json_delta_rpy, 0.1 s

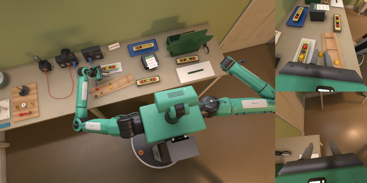R 325 -585 187, 5 -57 -82, -100 -10 0, 57. L 547 317 104, 4 -74 -67, -100 1 -8, 20. Base. Camera -87 204 1461, 31 -5 -95, -23 -97 -2

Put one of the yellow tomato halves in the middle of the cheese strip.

{"left": {"position": {"x": 15.5, "y": -18.4, "z": 3.8}, "rotation": {"roll": 0.6, "pitch": -0.5, "yaw": -0.6}, "grip": 0.16}}
